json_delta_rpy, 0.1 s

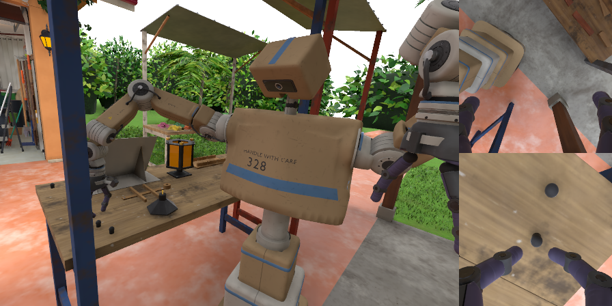R 310 -590 65, 0 0 -100, 96 26 0, 29, tips 0 -23 146, 0 23 147. L 315 284 359, 0 0 -100, 82 57 0, 126, tips 0 75 146, 0 -74 147. Base. Camera 740 167 515, -86 -45 -24, -48 87 9

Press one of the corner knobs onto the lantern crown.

{}
